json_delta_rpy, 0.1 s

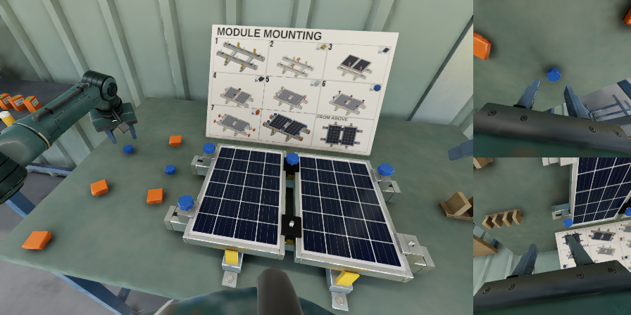R 439 -351 262, 51 0 -86, -2 100 -1, 60. L 619 461 69, 22 18 -96, -59 81 1, 50. Base. Head 8 43. Camera 111 12 507, 72 11 -68, 15 -99 0

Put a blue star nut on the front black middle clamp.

{"left": {"position": {"x": 0.4, "y": 0.7, "z": -6.6}}}
